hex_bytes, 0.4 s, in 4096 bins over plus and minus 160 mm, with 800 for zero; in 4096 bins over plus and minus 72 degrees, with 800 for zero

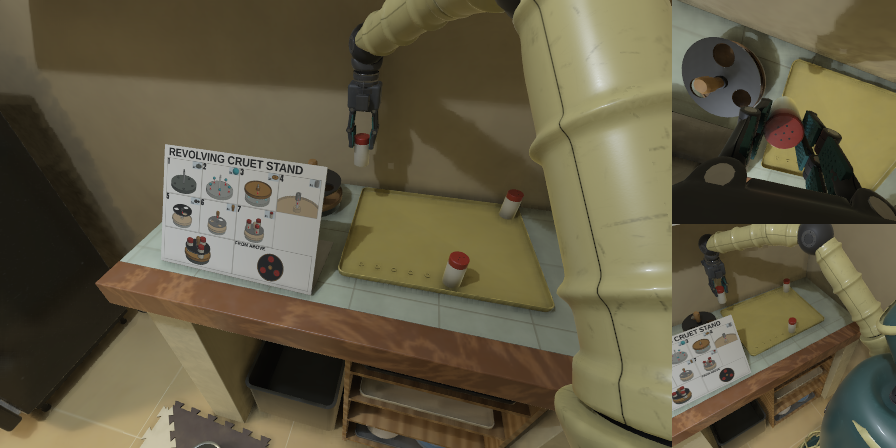R 73 360 806, 0 100 -1, 98 0 -22, 42. Base. Camera 595, 0 64 77, 100 0 0

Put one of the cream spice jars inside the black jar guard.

9AD3996E78008097B7B7C800800800
